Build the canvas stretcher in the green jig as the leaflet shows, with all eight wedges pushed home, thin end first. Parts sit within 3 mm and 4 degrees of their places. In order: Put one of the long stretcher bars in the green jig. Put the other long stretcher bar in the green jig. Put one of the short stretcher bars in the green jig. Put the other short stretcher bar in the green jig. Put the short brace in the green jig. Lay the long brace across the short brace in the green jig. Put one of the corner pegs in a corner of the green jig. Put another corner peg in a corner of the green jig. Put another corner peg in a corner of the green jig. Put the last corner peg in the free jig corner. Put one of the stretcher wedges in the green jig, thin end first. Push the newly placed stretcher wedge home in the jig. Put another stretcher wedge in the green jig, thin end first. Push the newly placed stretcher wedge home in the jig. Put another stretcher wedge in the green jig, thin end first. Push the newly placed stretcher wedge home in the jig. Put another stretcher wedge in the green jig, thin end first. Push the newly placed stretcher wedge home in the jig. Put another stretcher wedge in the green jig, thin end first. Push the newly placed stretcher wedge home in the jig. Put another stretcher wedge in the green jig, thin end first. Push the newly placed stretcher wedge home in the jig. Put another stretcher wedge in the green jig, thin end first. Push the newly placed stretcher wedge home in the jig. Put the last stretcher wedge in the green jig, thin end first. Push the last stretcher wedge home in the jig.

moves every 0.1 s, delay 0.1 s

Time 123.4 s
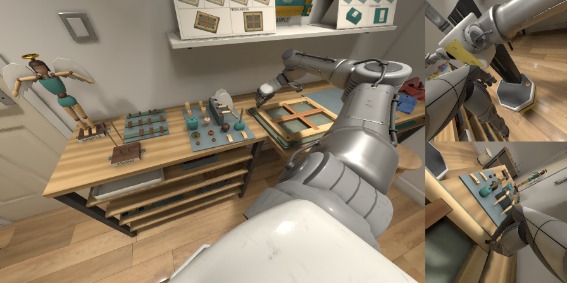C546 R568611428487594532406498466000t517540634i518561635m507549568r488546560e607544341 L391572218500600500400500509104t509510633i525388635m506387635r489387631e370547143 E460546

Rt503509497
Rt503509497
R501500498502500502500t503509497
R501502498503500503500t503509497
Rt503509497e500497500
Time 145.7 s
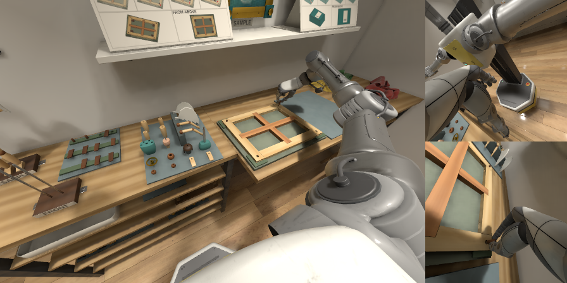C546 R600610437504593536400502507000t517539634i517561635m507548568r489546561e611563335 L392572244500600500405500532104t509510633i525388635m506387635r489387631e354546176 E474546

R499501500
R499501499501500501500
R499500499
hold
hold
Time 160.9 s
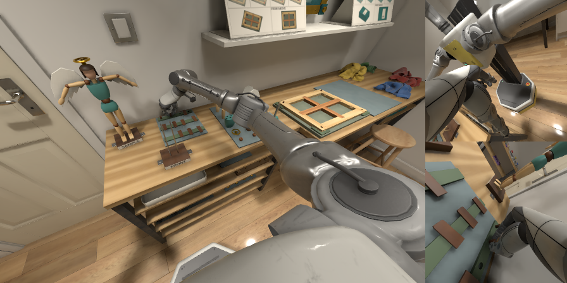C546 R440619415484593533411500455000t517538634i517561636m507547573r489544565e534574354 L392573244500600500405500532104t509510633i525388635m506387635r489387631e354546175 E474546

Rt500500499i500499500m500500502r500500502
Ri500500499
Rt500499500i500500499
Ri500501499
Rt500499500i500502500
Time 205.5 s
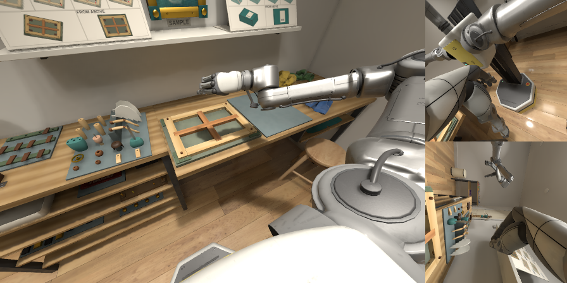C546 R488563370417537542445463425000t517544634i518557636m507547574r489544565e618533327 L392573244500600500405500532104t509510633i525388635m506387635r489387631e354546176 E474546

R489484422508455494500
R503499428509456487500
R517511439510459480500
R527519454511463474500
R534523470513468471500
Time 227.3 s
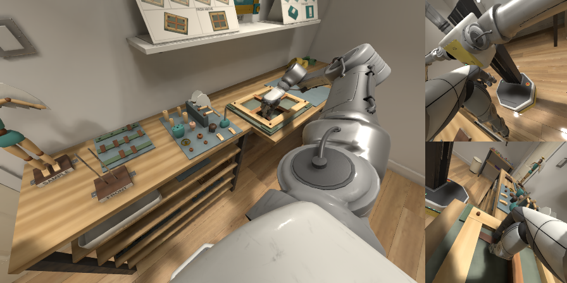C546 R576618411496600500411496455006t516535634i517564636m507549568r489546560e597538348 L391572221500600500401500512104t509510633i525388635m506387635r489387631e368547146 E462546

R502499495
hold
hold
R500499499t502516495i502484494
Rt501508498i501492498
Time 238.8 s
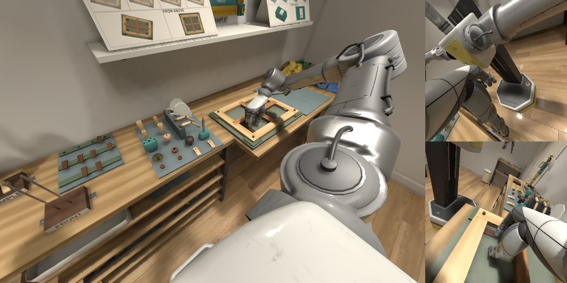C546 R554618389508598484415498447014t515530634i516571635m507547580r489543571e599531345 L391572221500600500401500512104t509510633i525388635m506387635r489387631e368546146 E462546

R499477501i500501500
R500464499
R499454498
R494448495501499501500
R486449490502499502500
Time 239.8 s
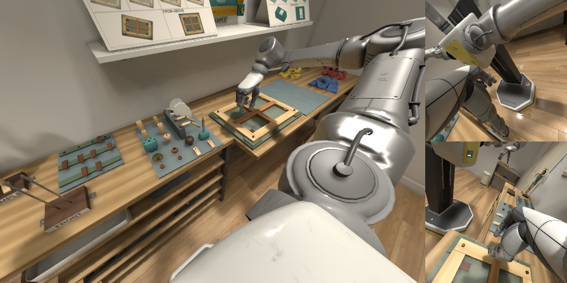C546 R535590380506599490417500445014t515529634i516572635m507547580r489543571e604524338 L391572221500600500401500512104t509510633i525388635m506387635r489387631e368546146 E462546

R446500464502500503500
R446500464502499503500
R445500464502499502500
R445500464502499502500
R444499464502500503500e470493519
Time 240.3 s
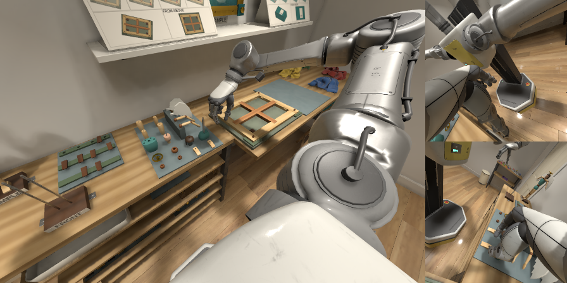C546 R507590362504600494417500444014t515529634i516572635m507547580r489543571e597522343 L391572221500600500401500512104t509510633i525388635m506387635r489387631e368546146 E462546

R445500464502500503500e465491520
R445500464502499503500e460492521
R445500464502499503500e455492520
R446500464502499503500
R446500464502500503500
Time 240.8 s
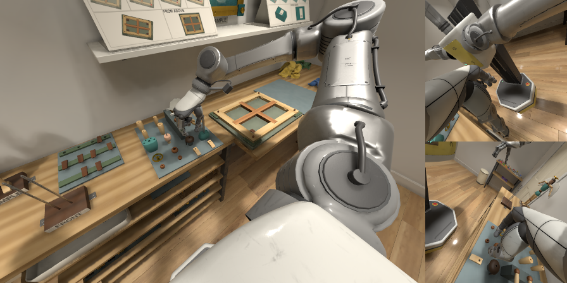C546 R478590344501600499418500442014t515529634i516572635m507547580r489543571e578517353 L391572221500600500401500512104t509510633i525388635m506387635r489387631e368546146 E462546

R446500464502500503500
R445500464502499502500
R445500464503499502500
R445500464503499503500
R445500465
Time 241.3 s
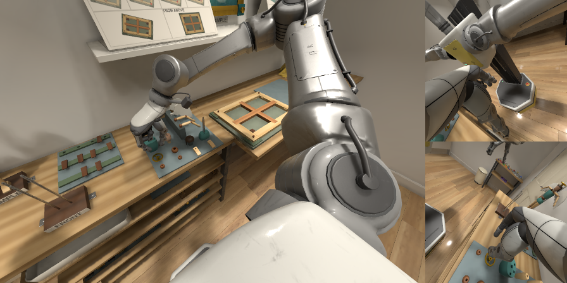C546 R450589326498600503419500441014t515529634i516572635m507547580r489543571e548510359 L391572221500600500401500512104t509510633i525388635m506387635r489387631e368546146 E462546

R445501467502500503500
R445505473503500503500
R449515494503499503500
R453525516503499503500
R460532534502499503500
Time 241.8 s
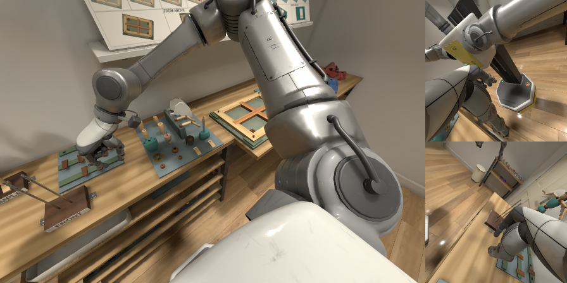C546 R422592313495600508420501440014t515529634i516572635m507547580r489543571e516507355 L391572221500600500401500512104t509510633i525388635m506387635r489387631e369546147 E462546

R464532542502499504500
R465527546503500503500
R463519548503500503500
R462512549504499503500
R462508550503499503500
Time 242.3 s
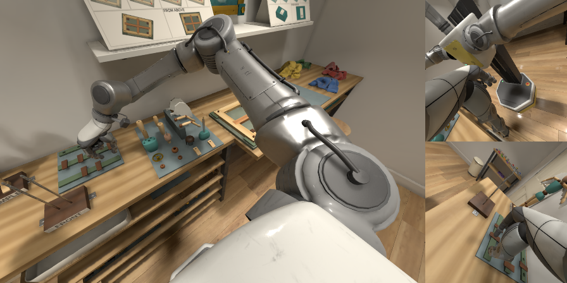C546 R401605333492599511421500439014t515529634i516572635m507547580r489543571e504527357 L391572221500600500401500512104t509510633i525388635m506387635r489387631e369546146 E462546

R465505546503500503500
R469505542503500502500
R475508534503500502500
R482512525
R490515514502500502500
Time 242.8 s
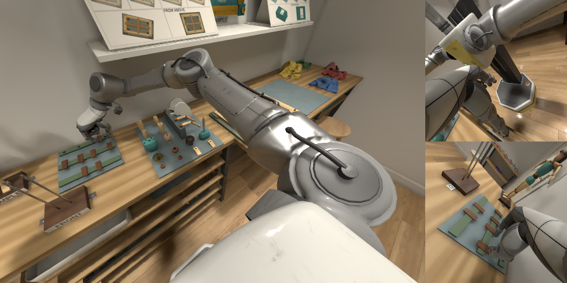C546 R383609356489598515422500438014t515529634i516572635m507547580r489543571e490543352 L391572221500600500401500512104t509510633i525388635m506387635r489387631e369546146 E462546

R497516506
R500510502
hold
hold
R502499499
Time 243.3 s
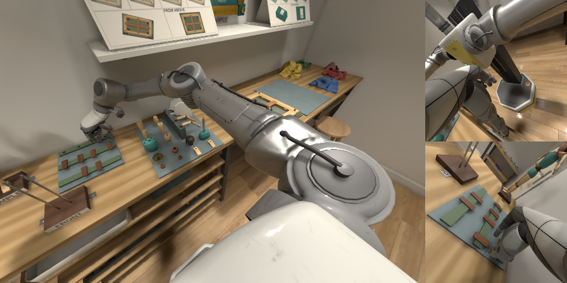C546 R380614360487598516422500438014t515529634i516572635m507547580r489543571e486549350 L391572221500600500401500512104t509510633i525388635m506387635r489387631e369546146 E462546

hold
R502500500
R502505500
R502510500
R502512500
R501511500
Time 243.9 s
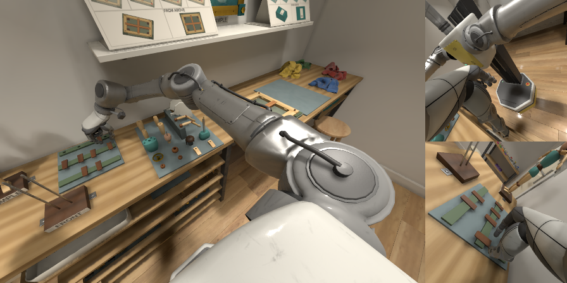C546 R380617360487598516422500438014t515529634i516572635m507547580r489543571e486551350 L391572221500600500401500512104t509510633i525388635m506387635r489387631e369546146 E462546

R501508499
R501505499
hold
hold
hold
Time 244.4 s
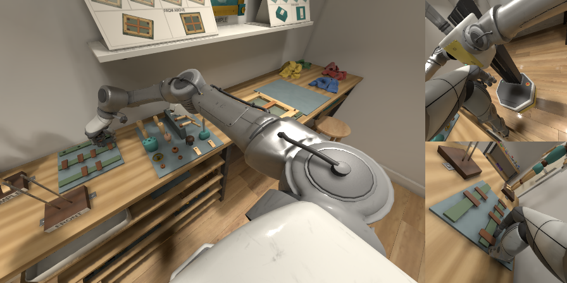C546 R380621360487598516422500438014t515529634i516572635m507547580r489543571e486554350 L391572221500600500401500512104t509510633i525388635m506387635r489387631e369546146 E462546

hold
R502499500
R503498501
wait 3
Rt500501500
Rt501504500i500497500
hold
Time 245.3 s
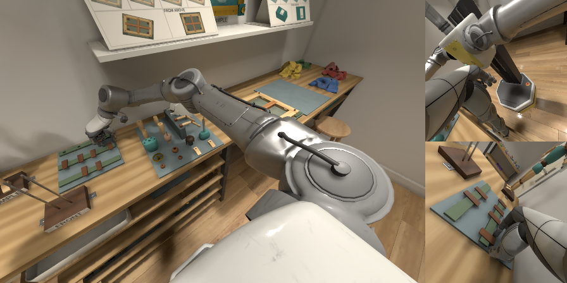C546 R380621360487598516422500438014t515529634i516572635m507547580r489543571e486553350 L391572221500600500401500512104t509510633i525388635m506387635r489387631e369546146 E462546

Rt501504500
Rt501503500i500497500
Rt501503500
Rt500503500i500497500
Ri500498499
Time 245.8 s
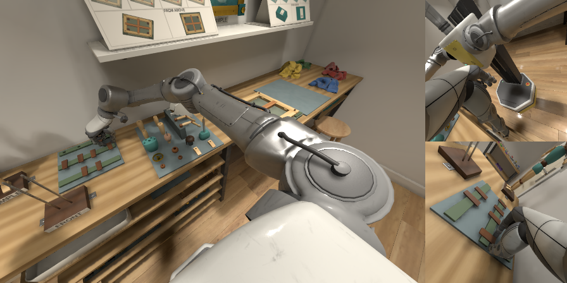C546 R380621360487598516422500438007t516535634i517568635m507547580r489543571e486553350 L391572221500600500401500512104t509510633i525388635m506387635r489387631e369546146 E462546

Rt500508498i501492498m500500498r500501498
Rt501514495i502486496m500500496r500500497
Rt501516494i502485495r500500497
R502497499t501516495i502484495m500500497r500500497
R502495499t501516495i503484495m500500497r500500497
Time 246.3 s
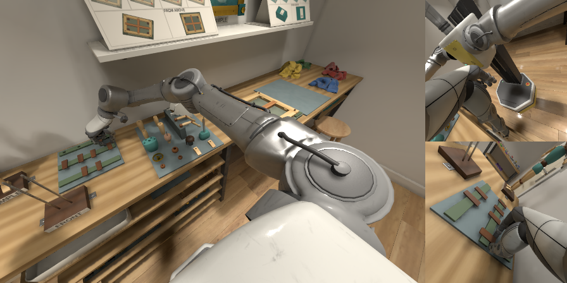C546 R380621360487598516422500438004t516537634i517567635m507547577r489543568e486553350 L391572221500600500401500512104t509510633i525388635m506387635r489387631e369546146 E462546

R501491500t501515495m500500497r500500497
R501487499t501516495m500500497r500501497
R503480498t501516495m500500497r500501497
R507474493500498500500t501516495m500500497r500501497
R520475478500491500500t501516495m500500497
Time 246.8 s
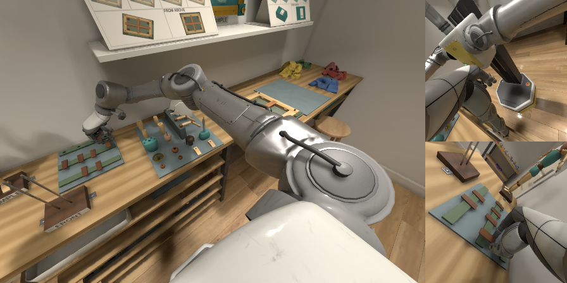C546 R381615360487598516422500438004t516537634i517567635m507547572r489544563e487550351 L391572221500600500401500512104t509510633i525388635m506387635r489387631e369546146 E462546

R533483461500484500500t501516495m500501497r500501498
R543490449500479501500t501516495
R548495442500476501500t501516495r500502499
R550498440500476500500t501516495
R549498440500476500500t502516495
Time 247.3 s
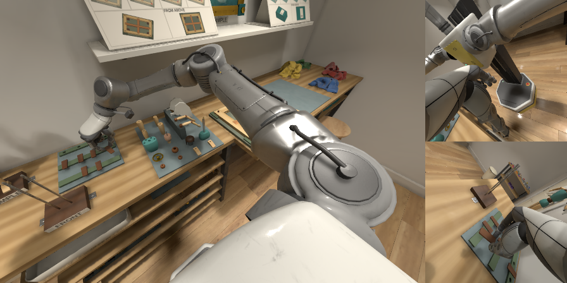C546 R397608340481597514442500419005t516537634i517567635m507548568r489546560e501539358 L391572221500600500401500511104t509510633i525388635m506387635r489387631e369546146 E462546

R549496441499475500500t502516495
R549493441499475500500t502516495
R548489442499475500500t502516495
R548484442499475500500t502516495e505490500
R549481444499475500500t502516495e503489499
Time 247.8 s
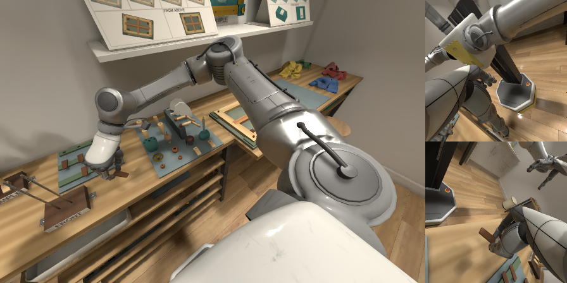C546 R421605309476597506482501402005t516537634i517567635m507548568r489547560e512535362 L391572221500600500401500511104t509510633i525388635m506387635r489387631e369546146 E462546

R551482451499474499500t502516495e504491500
R558487478499472499500t502516495
R564492510499471500500t502516495
R565496534498473500500t502515495
R563499544498474500500t502516495
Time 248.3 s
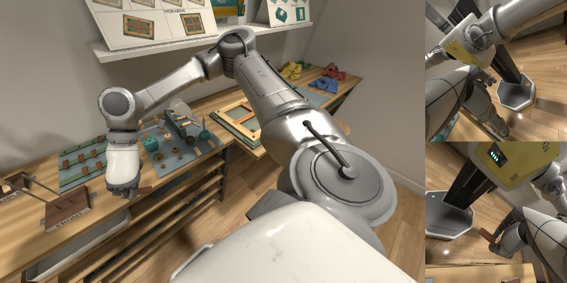C546 R449597293475597494529502404005t516537634i517567635m507548568r489547560e522532364 L391573221500600500401500511104t509510633i525388635m506387635r489387631e369546146 E462546

R561500548499475499500t502516495
R559500548500475499500t502516495e548498500
R559500548500475499500t502516495
R560500548500475499500
R561500549500475499500
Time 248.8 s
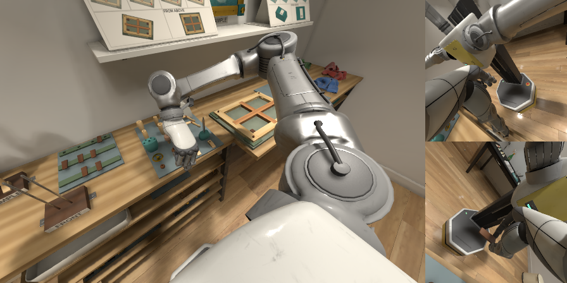C546 R480597317479596481567501426005t516537634i517567635m507548568r489547560e550533366 L391572221500600500401500511104t509510633i525388635m506387635r489387631e369547146 E462546

R560500548500475499500
R560500548500475499500e538492488
R559500548500475499500
R559500548500475499500
R559500547500476499500
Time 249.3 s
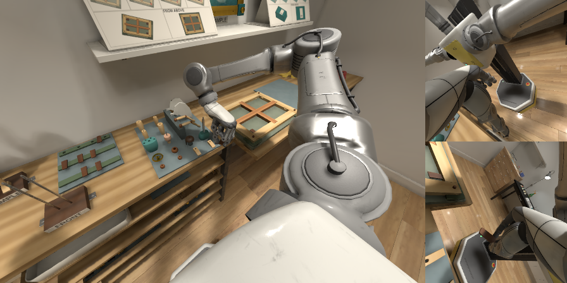C546 R511597341488595472593501463005t516537634i517567635m507548568r489547560e573530360 L391572221500600500401500511104t509510633i525388635m506387635r489387631e368546146 E462546

R560500548500475499500e532491482
R560500548501475498500e529487481
R559499547501475498500e529489480
R556500548500475499500e524492482
R538504554500472499500
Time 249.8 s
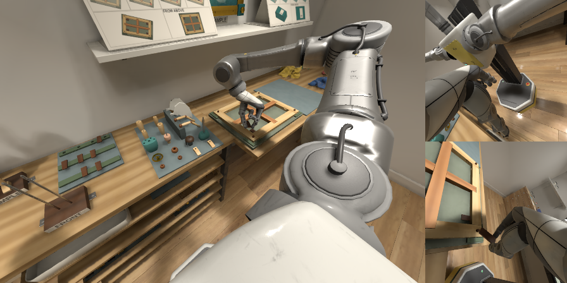C546 R542597366501595468600501506005t516537634i517567635m507548568r489547560e591526350 L391572221500600500401500511104t509510633i525388635m506387635r489387631e368546146 E462546

R513509560501470499500
R484514562501470498500
R464517559501472498500
R456517555501473499500
R458517550501475500500
